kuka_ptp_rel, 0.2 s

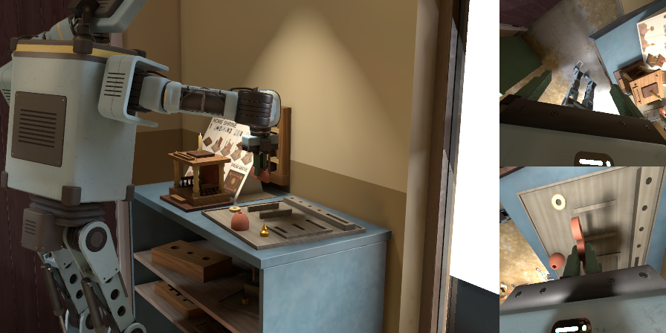R joints 82 73 -81 111 82 -84 -28, 389 -396 157, 0 0 -100, 91 -41 0, 11. L joints 126 62 -85 118 116 -108 88, 335 293 420, 0 0 -100, 46 -89 0, 110. Torso joints 511. Base. Camera -1262 -1600 610, 78 59 -21, 60 -80 0

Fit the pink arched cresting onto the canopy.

R: PTP_REL {A1 3.71, A2 -4.14, A3 -1.64, A4 4.02, A5 0.69, A6 -2.64, A7 7.12}
R: GRIP(0.0)
L: PTP_REL {A1 -0.32, A2 -0.02, A3 -0.20, A4 -0.08, A5 -0.17, A6 0.16, A7 -0.15}
SET_torso({t1 1.1})
